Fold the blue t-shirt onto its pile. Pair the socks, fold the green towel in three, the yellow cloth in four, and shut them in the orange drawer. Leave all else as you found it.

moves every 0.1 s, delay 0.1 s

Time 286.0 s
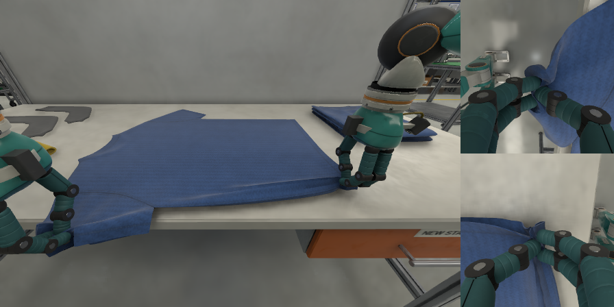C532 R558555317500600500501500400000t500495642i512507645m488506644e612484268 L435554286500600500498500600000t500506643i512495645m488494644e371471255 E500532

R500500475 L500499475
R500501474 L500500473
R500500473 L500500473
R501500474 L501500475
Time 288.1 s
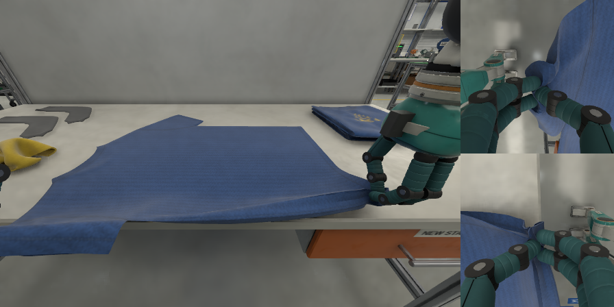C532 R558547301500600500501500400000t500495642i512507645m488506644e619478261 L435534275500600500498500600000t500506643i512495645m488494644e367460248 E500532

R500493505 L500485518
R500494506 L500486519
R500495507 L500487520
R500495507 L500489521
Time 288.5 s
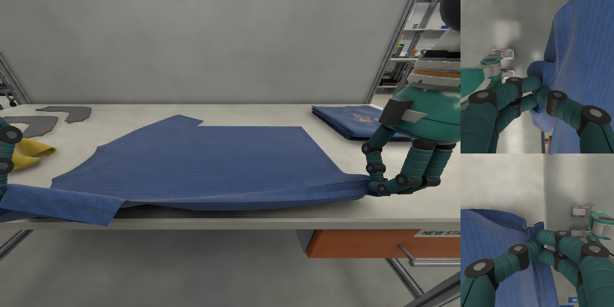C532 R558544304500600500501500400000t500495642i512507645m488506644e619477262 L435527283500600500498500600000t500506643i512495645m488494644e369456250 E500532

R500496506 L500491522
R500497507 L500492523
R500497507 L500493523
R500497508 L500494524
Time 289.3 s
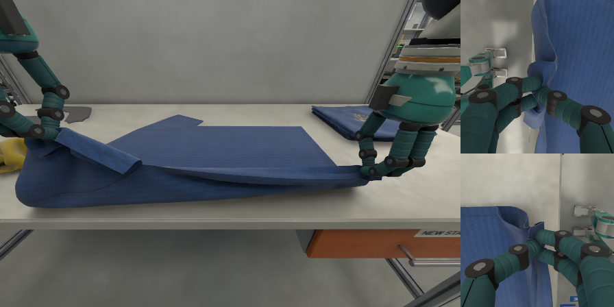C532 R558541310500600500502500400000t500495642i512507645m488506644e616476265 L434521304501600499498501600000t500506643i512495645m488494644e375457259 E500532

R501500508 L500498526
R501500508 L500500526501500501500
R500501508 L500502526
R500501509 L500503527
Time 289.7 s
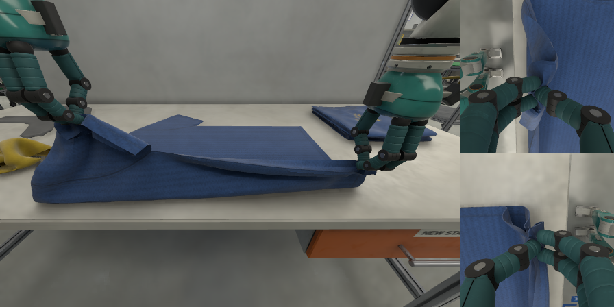C532 R558541315500600500501500400000t500495642i512507645m488506644e614477267 L434520317500600500499500600000t500506643i512495645m488494644e381458266 E500532

R500502509 L500505527
R500502508 L500507526
R500503508 L500507525
R500503508 L500507524
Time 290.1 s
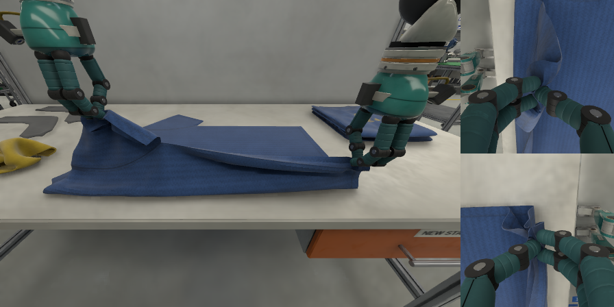C532 R558542318500600500501500400000t500495642i512507645m488506644e612478269 L434523329500600500499500600000t500506643i512495645m488494644e387461272 E500532

R500503507 L500508523
R501503507 L499510522
R500504507 L499511521
R500505507 L500512521
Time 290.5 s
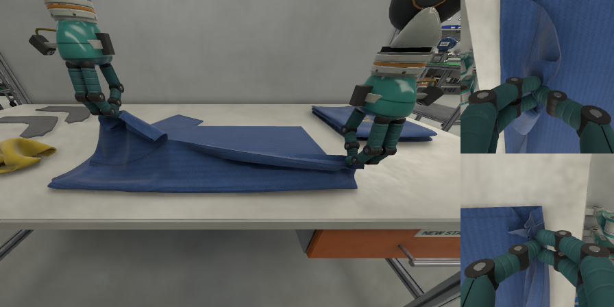C532 R558544321500600500501500400000t500495642i512507645m488506644e611478270 L434526338500600500499500600000t500506643i512495645m488494644e392463276 E500532

R500506506 L501513521
R500506506 L500514519
R500507505 L500515518
R500507505 L500517516
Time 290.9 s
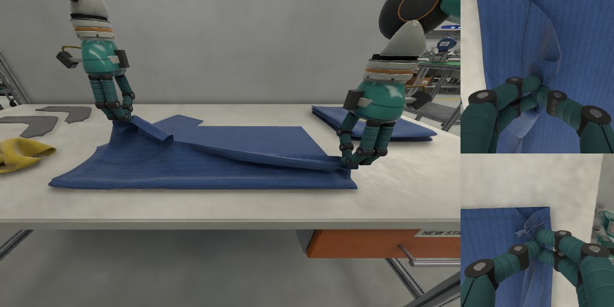C532 R558546324500600500501500400000t500495642i512507645m488506644e609480271 L434532347500600500499500600000t500506643i512495645m488494645e399467280 E500532

R500508505 L500518514
R500508504 L500520513
R501509503 L500522512
R500510503 L500524510
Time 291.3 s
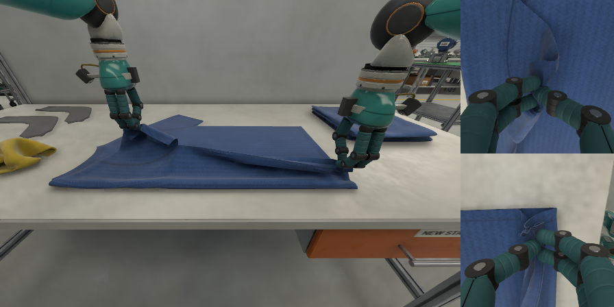C532 R558550326500600500501500400000t500495642i512507645m488506644e608482272 L434541353501600500499500600000t500506643i512495645m488494645e406472284 E500532

R500510503 L500525509
R500511502 L500527508
R500511502 L500527507
R500507501 L500517503
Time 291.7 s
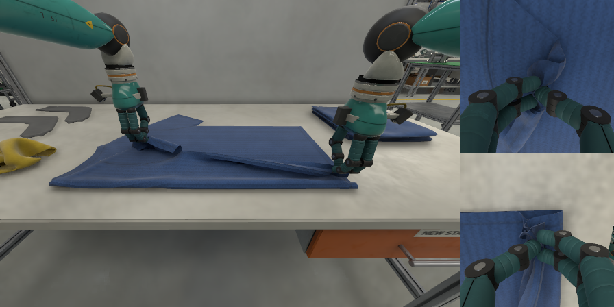C532 R558555327500600500501500400000t500495642i512507645m488506644e607484272 L434552357501600500499500600000t500506643i512495645m488494645e414479286 E500532

L500505501
R500500500
hold
hold
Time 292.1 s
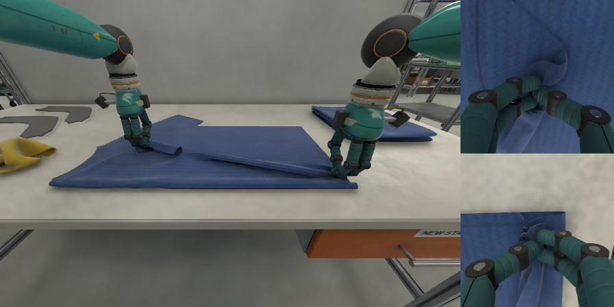C532 R558556327500600500501500400000t500495642i512507645m488506644e606485272 L434555358500600500499500600000t500506643i512495645m488494645e417481286 E500532

hold
hold
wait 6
R500500502t500522486m500482491 L500500502t500477486i500518490
R500500503t500513493i500488495m500489495 L500500503501500500500t500486492i500510494m500512494
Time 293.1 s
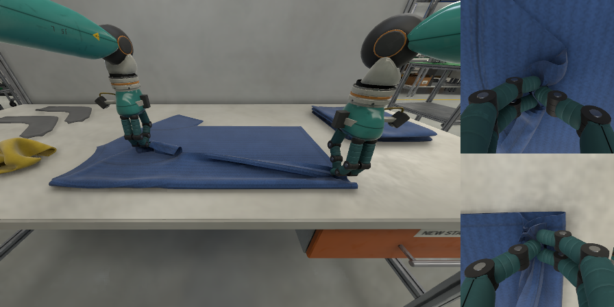C532 R558556327500600500501500400000t500495642i512507645m488506644e606485272 L434555358500600500499500600000t500506643i512495645m488494645e417481286 E500532

R500500504t500499500i500499499m500501500 L501500504502500500500t500499500i500498500m500500499
R500500504t500489503i500507502m500508502 L500500504503500500500t500509503i500490502m500492502
R500500504t500487503i500510501m500511502 L500500504503500500500t500512503i500488502m500489502
R500500504t500488503i500509502 L499500503502500500500t500511503m500491502
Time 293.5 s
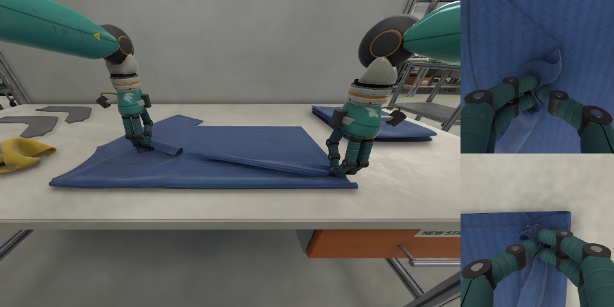C532 R558556329500600500501500400004t500489644i512511646m488510645e605485273 L434555359500600504499496600004t500511644i512489646m488489645e417481286 E500532

R500500503t500492501i500507501m500507501 L500500503502500500500t500508501i500493501m500493501
R500500503m500505500 L500500503503500500500t500504500
R500500504t500496500i500505500m500505500 L500500503t500505500i500495500m500495500
R500500504t500497500m500505500 L500501503502500500500t500503500i500497500m500497500
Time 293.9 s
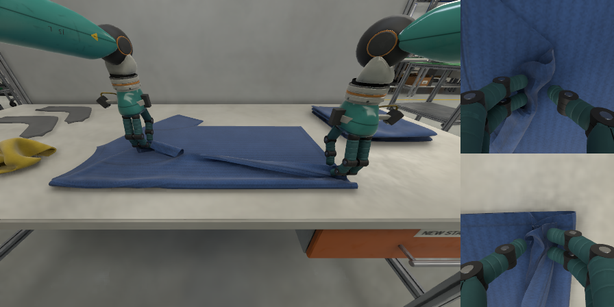C532 R558556331500600500501500400024t500479645i512520647m488520646e604485274 L433555361500600507499493600024t500521646i512480647m488480647e416481286 E500532

R500500504t500495500i500505500m500506500 L501500504503500500500t500505500i500495500m500495500
R500500504m500504500 L500500504t500503500i500497500m500497500
R500500504t500495500i500505500m500506500 L500500503502500500500t500505500i500494500m500494500
R500500503m500504500 L501500503503500500500t500503500i500497500m500497500
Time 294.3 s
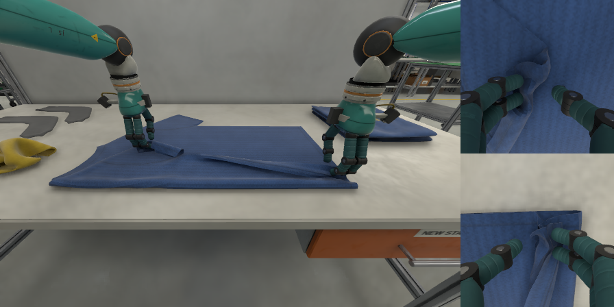C532 R558556332500600500501500400033t500474646i512524647m488525646e603485275 L434555362500599510498490599032t500525646i512476647m488476647e416481286 E500532

R500500503t500495500i500506500m500505500 L500500503t500506500i500494500m500494500
R500500504 L499500503502500500500
L500500502
hold
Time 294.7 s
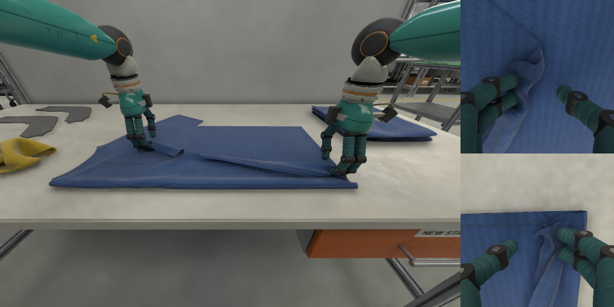C532 R558556334500600500501500400044t500469646i512530647m488530646e602485275 L434555364500599514499486599044t500531646i512470647m488470647e415481286 E500532

hold
hold
R500501505t500499500 L500500504502500500500m500499500
R500502511499500499500i500501500m500501500 L500501507504500500500t500501500i500499500
R500503513t500499500 L500502508504500500500
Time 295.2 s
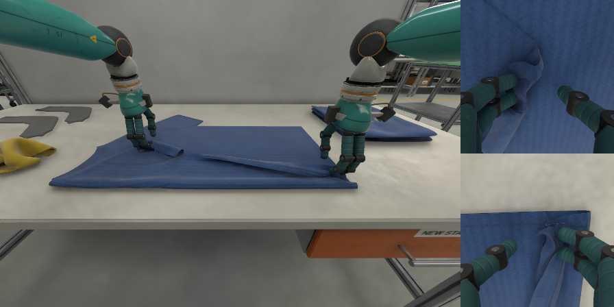C532 R558556336500600500501500400045t500468646i512531647m488531646e601485276 L434555365500599516499484599046t500532646i512469647m488469647e414481286 E500532

R500503512t500499500i500501500m500502500 L500502507504500500500i500498500m500499500
R500502512t500499500 L501501508504500500500
R500501513t500498500i500502500 L500500508504500500500t500502500m500498500
R500501513m500501500 L500500509504501500500
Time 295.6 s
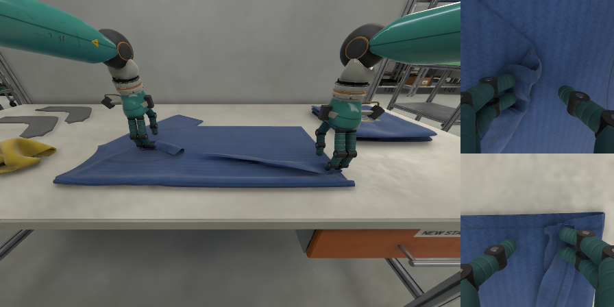C532 R558557341500600499501499400048t500467646i512532647m488532646e596486279 L434555368500598521499479598048t500533646i512468647m488468647e415482286 E500532

R500502513t500499500i500501499 L499501509504500500500i500499499
R500502513i500501499 L500501509505500500500m500499499
R500501513 L501501509505500500500
R500500514 L500501510504500500500
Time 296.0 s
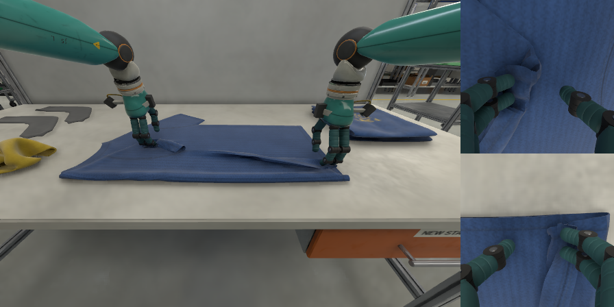C532 R558558347500600499501499400050t500466645i512534646m488533646e591487282 L434555372500596528499472596051t500534646i512467646m488466646e416482286 E500532

R499501514 L500501511504500500500
R500501514i500499500 L500500511504500500500m500500501
R500500513 L500500510504500501500i500500501m500501501
R500500512i500499501 L500500510505500500500
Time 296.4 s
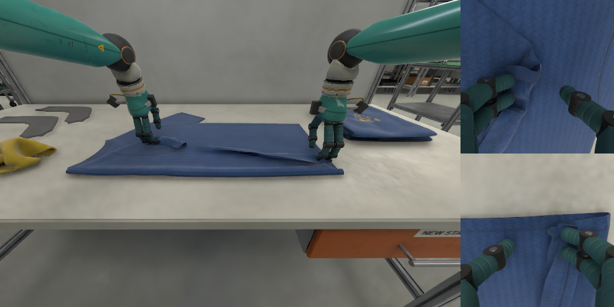C532 R558558353500600499501499400050t500466645i512534646m488533646e584486284 L434555377500594533499467594051t500534646i512467646m488466646e419483286 E500532

R500500512 L500499509504500500500
R500494512 L499495509503500500500
R499488511i500499500 L500489509i500499500
R500481509 L501482507
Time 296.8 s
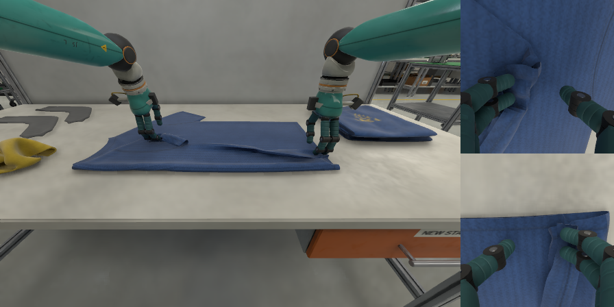C532 R558556358500600499501499400050t500466645i512533647m488533646e576485287 L433553381500593538499462593050t500534646i512467647m488467647e421483287 E500532

R500477506 L500478503499500500500
R500476500 L499477497494500501500
R500477493e519486497 L499479490489500501500i500501500
R501476486 L502478480488500500500
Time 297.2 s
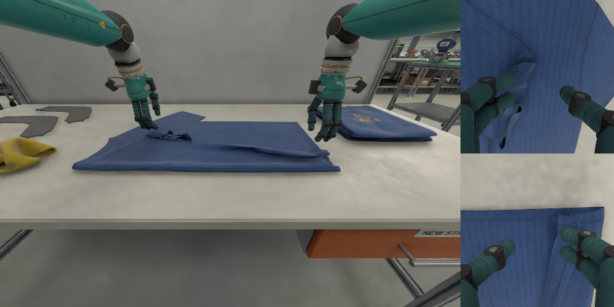C532 R558546359500600500501500400050t500466645i512533647m488533646e575481288 L434544381500595532499468595051t500534646i512466647m488467647e424479288 E500532

R501475479 L501477470487500500500
R499473471 L498476461487500500500
R499474468 L499477458488500500500
R500484479 L499486472492500500500
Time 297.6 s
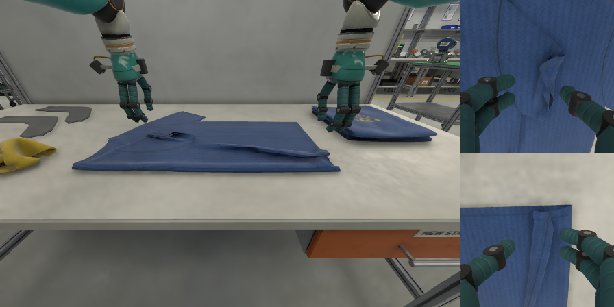C532 R558533347501600500502500400050t500466645i512533647m488533646e594474282 L434533364499599512500488599050t500534646i512467647m488467647e412470286 E500532

L500496490
L500501499
R500500501
hold
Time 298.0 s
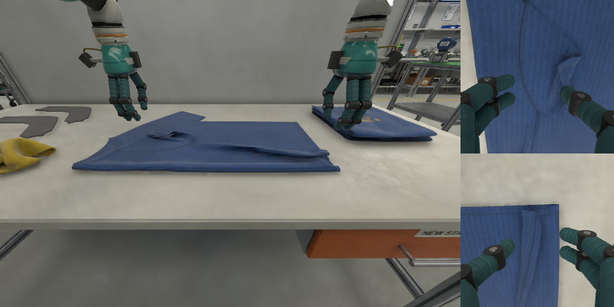C532 R558532345501600500501500400050t500466645i512533647m488533646e595474281 L434532361500600509499491600050t500534646i512467647m488467647e410469285 E500532

R500498500
R500498501 L501498500
R500498501e506502502 L500498501e493500503
R500499500501500500500e510505505 L500498501e487502505
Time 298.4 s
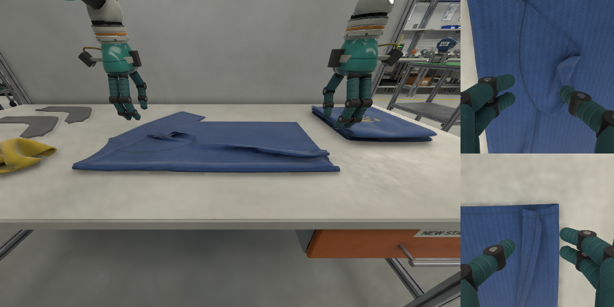C532 R558531345500600500502500400050t500466645i512533647m488533646e595473282 L434531361500600509500491600050t500534646i512467647m488467647e410469285 E500532

Re511510506 Le484506506
Re511508507 Le483505505
Re509511508 Le484508506
Re509514508 Le486512506
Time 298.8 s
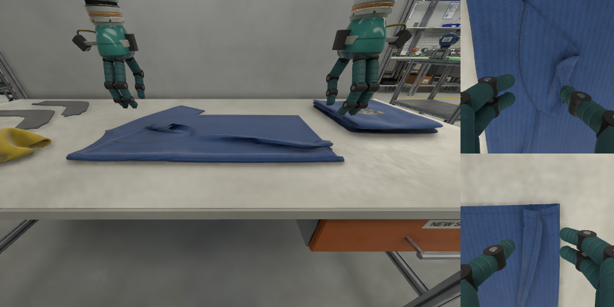C532 R558523346501600500502500400050t500466645i512533647m488533646e599468285 L434523362500600509500491600050t500534646i512467647m488467647e404462288 E500532

R499497501500500501500e507514508 Le488511506
Re505515508 Le490513506
R500499500e504516507 Le492514505
Re503515507 L500499501e494514505
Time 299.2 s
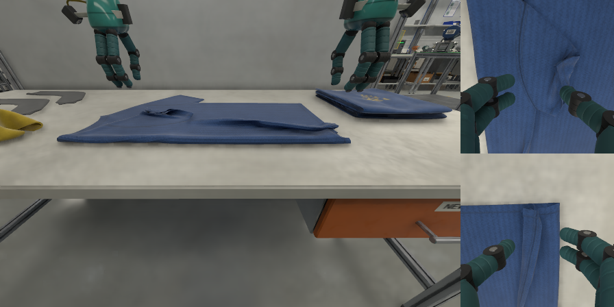C532 R558511347500600500502500400050t500466645i512533647m488533646e603463289 L434511363500600509499491600050t500534646i512467647m488467647e399456292 E500532

Re502513506 Le496513504
R500501500e501512505 L500501500e497512503
Re500509504 Le498508502
R500502500e499508503 L500502500e499507502
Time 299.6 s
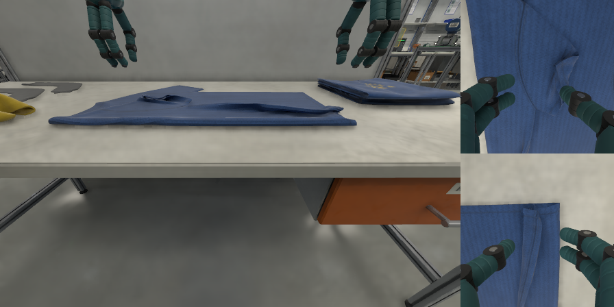C532 R558501348500600500502500400050t500466645i512533647m488533646e604459293 L434501364500600509500491600050t500534646i512467647m488467647e397452295 E500532

Re499506502 Le500506502
R500501501499500500500
hold
R500501500
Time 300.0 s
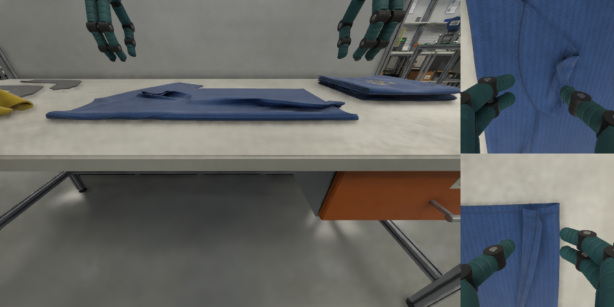C532 R558499349500600500502500400050t500466645i512533647m488533646e604459294 L434499365500600509500491600050t500534646i512467647m488467647e397452296 E500532

hold
hold
hold
B504500500
B514500500
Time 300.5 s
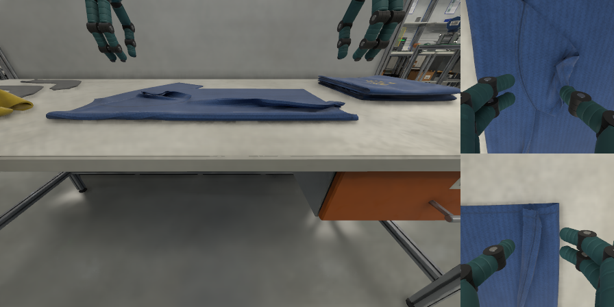C532 R558499348500600500502500400050t500466645i512533647m488533646e604459294 L434499364500600509500491600050t500534646i512467647m488467647e397452296 E500532

B527501501
B539501501
L499503503 B549501501
B555500501
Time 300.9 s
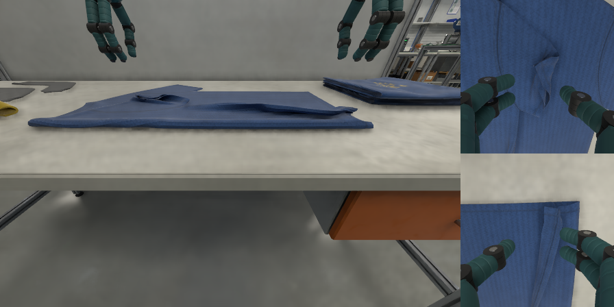C532 R558499348500600500502500400050t500466645i512533647m488533646e604460291 L434499364500600509500491600050t500534646i512467647m488467647e397452294 E500532

B560501502
B562501502
B562501501
B559501501
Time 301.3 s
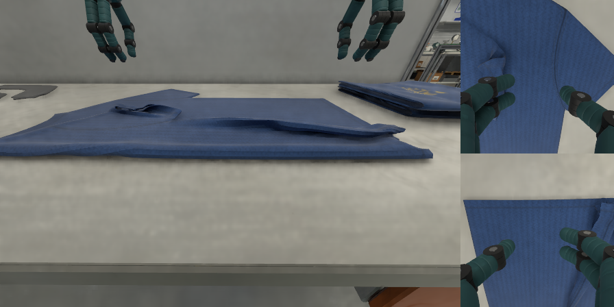C532 R558499348500600500502500400050t500466645i512533647m488533646e604459290 L434499364500600509500491600050t500534646i512467647m488467647e397452292 E500532

B553501501
B545500501
B535500501
B523500501
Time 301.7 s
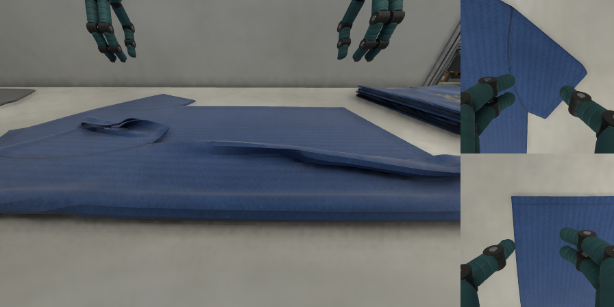C532 R558500348500600499502499400050t500466645i512533647m488533646e604459291 L434499364500600509500491600050t500534646i512467647m488467647e397452294 E500532

B511501501
hold
hold
hold
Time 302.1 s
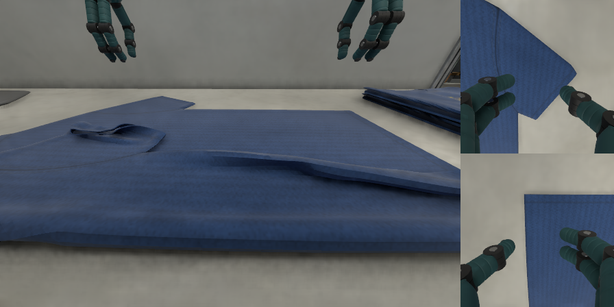C532 R558499348500600499502499400050t500466645i512533647m488533646e604460294 L434499364500600509500491600050t500534646i512467647m488467647e397452296 E500532

hold
hold
hold
hold
hold
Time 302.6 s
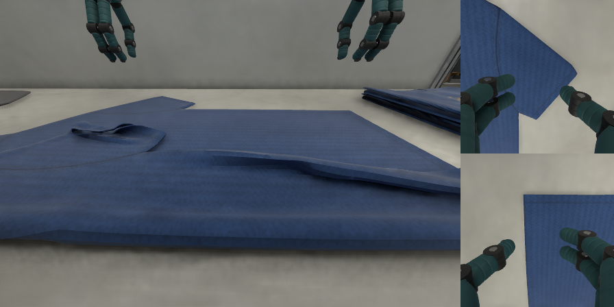C532 R558499348500600499502499400050t500466645i512533647m488533646e604460294 L434499364500600509500491600050t500534646i512467647m488467647e396452296 E500532

R501501501500507500500t500501500i500499500m500499500e501495499 L502501504500493499500t500499500m500501500
R502502501500514500500m500500501e503492497 L503502508500486499500i500501500
R503503501500516500500t500504500i500497500m500497500 L504503510500484499500t500495499i500504500m500503500
R503504501500516500500t500502500i500498500 L504504509500484499500t500498500i500502500m500502500
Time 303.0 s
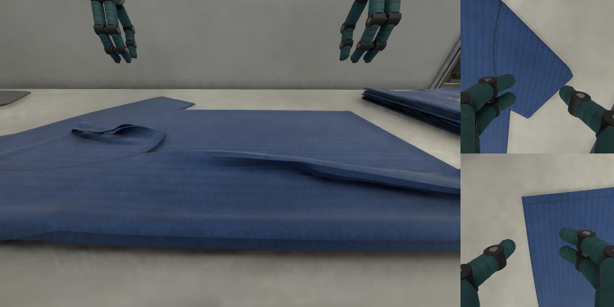C532 R558500349500600499488499401049t500467646i512532647m488533647e604458293 L435500367500600509486491599049t500534646i512468647m488468647e398452297 E500532

R502504501501516500500t500505499i500496499m500496499 L503505509500484499500t500496499i500503499m500503499
R502504501501516500500t500501500i500499500m500499500 L503505508500484498500t500499500i500501500m500501500
R502505501500516500500m500499500 L503505508500484498500
R502506501500517500500t500500501 L503505508500484499500
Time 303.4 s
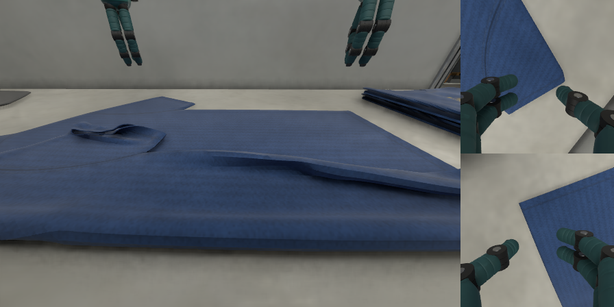C532 R559502349500600500464500407042t500470645i512530646m488530646e605458293 L436502370500600509462492592043t500530645i512470646m488470646e402454299 E500532

R502506501500516500500i500499500m500499500 L503506508500485499500i500501500m500501500
R502506500500516500500t500501500i500499500m500500501 L503506507501484499500m500501500
R502506500500516500500t500504499i500497500m500497500e501499500 L503507506501484499500t500496499i500503499m500503499
R502507501500516500500t500501500i500499500m500499500 L502507506500484498500t500498500i500502500m500502500
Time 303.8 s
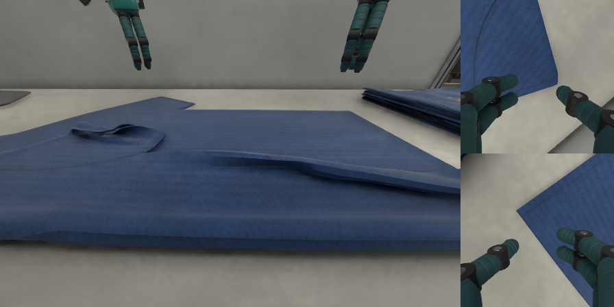C532 R560504349500600500442500419042t500471646i512529647m488530647e605460293 L437504374500600509441492580042t500530645i512471647m488471647e406455301 E500532

R502506501500516500500t500504499i500497499m500497499 L502507506500484498500t500495499i500504499m500504499
R502507501500516500500t500501500i500499500m500499500 L502507506500485499500t500499500i500501500m500502500
R501508501501516500500t500500501i500499500m500498500 L502508506500485499500t500497500i500502500m500502500
R501508500501516500500t500499500i500501500m500501500 L502508505500484499500t500500501i500501501m500501501
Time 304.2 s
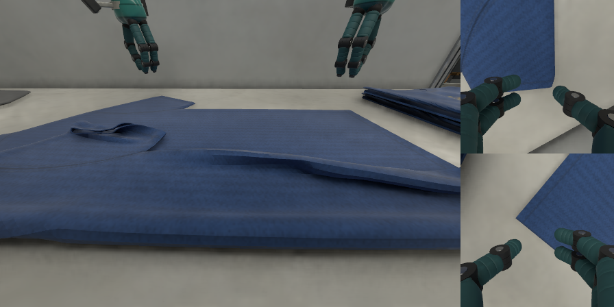C532 R561508350500600500422500438036t500473646i512527646m488527646e606460292 L438508377500600509421495562035t500526645i512474646m488474646e410457303 E500532

R501508500500517500500t500504499i500498500m500498500 L501508504500484499500t500497500i500502500m500502500
R501508500500516500500t500501500m500498500 L501508504500484498500t500500501i500501500m500501500
R501509501500516500500t500504500 L502509504500484498500
R501509501500516500500t500500501i500498500m500498500 L502509504500484499500t500499500
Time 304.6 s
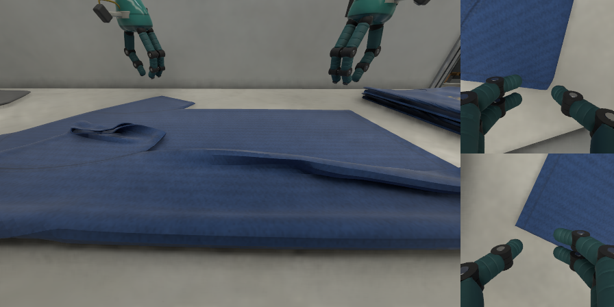C532 R561511350500600500410500456033t500475645i512526646m488526646e606462292 L439511379500600508410496543033t500525646i512475646m488475646e412458304 E500532

R500509500500516500500t500503499i500498500m500497500 L501509503500484499500t500500499i500501500m500501500
R500509500501516500500t500499500i500498500m500498500 L501509503500484498500t500499499i500499500m500499500
R500509500501516500500t500499500 L500509502501485498500t500496499i500502500m500502500
R501509500500515500500t500499500e501501499 L500509502500485499500t500499500
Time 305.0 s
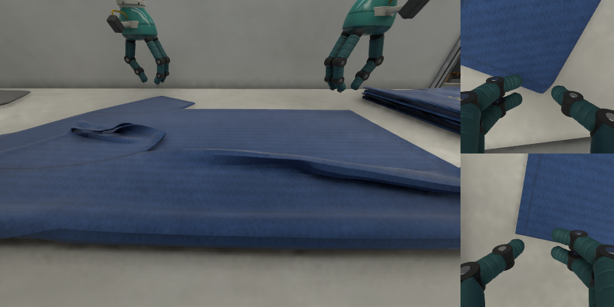C532 R561515350500600500402500480030t500476645i512524646m488523646e606464292 L439515380500600508402499520032t500524645i512475646m488475646e415460305 E500532

R500510500500511500500 L499509502500489499500t500497499i500504499m500503499
R500510500500506500500 L500511502500494500500t500502500i500501500m500501500
R500512499500504500500 L500512501500496500500t500502501
R500513500500504500500 L501512501500497500500t500502501
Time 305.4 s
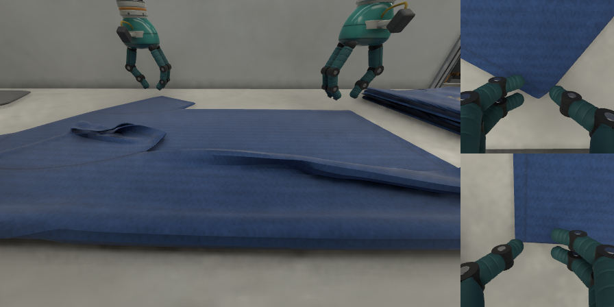C532 R562519350500600500400500495030t500476645i512523646m488523646e607465292 L439519381500600508400499505028t500523645i512478646m488477646e416462305 E500532

R500513500500503500500 L500513501500497500500
R500513500500503500500 L500513501500497499500
R500508500 L500508500500498499500
L500502500500499500500
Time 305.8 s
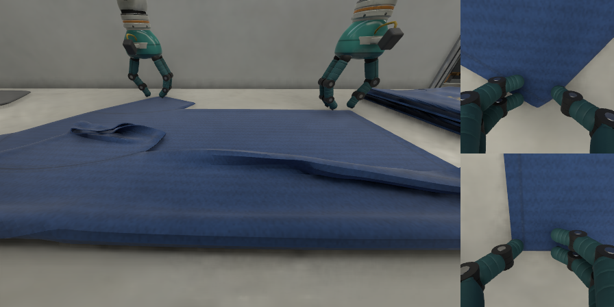C532 R562525350500600500400500500030t500476645i512523646m488523646e607468291 L439525381500600508400500500030t500524645i512477646m488477646e417465305 E500532

L500500500
hold
hold
R500501500 L500501500
R500503500 L500502500
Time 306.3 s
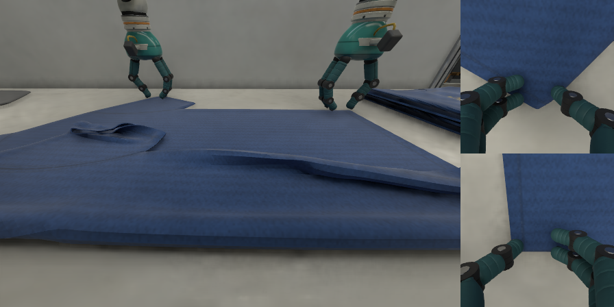C532 R562525350500600500400500500030t500476645i512523646m488523646e607468291 L439525381500600508400500500030t500524645i512477646m488477646e417466305 E500532

R500504500 L500503500
R500504500 L500504500
R500503500 L500504500
R500503499 L500504501
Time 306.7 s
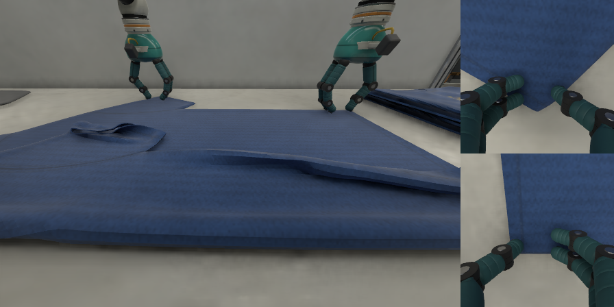C532 R562526350500600500400500500030t500476645i512523646m488523646e607469291 L439526381500600508400500500030t500524645i512478646m488477646e417466305 E500532

R500504500
R500504500 Li500499501
R500504500 L499504500i500498501
Ri500500501
Rt500500501
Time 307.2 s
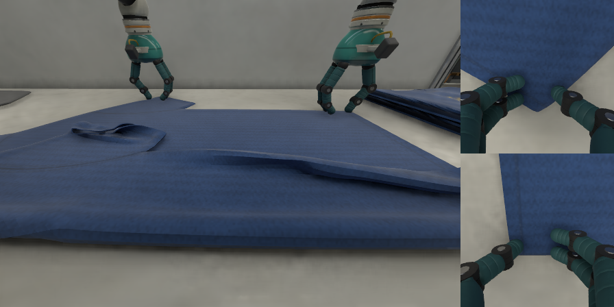C532 R561527350500600500400500500030t500476646i512523646m488523646e607469292 L439526381500600509400500500029t500524645i512478646m488477646e417466306 E500532

Li500498501
Li500497502
Rm500501501
Rt500503500i500498501m500498501 Lt500497500i500501501m500502500
Rt500507498i500495499m500496499 Lt500492498i500504499m500505499
Rt500514495i500490497m500490497 Lt500484495i500511497m500512497
Rt500514495i500489497m500489497 Lt500482493i500514496m500514496
Rt500510497i500491498 Lt500486494i500512497m500512496
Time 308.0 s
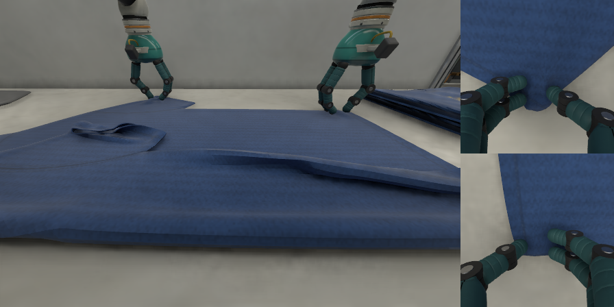C532 R561527350500600500400500500017t500483644i512518645m488518645e607470292 L439527381500600508400500500016t500516643i512483645m488483645e417467305 E500532

Rt500506499i500493499m500494499 L500502500t500494498i500507499m500507498
R501502500t500502501i500497500m500497500 L500502500t500501502i500501501m500501501
R501503500t500499502i500500501m500500501 Lt500504503i500499502m500498502
Rt500498502 L499503500t500504503i500498502m500497502
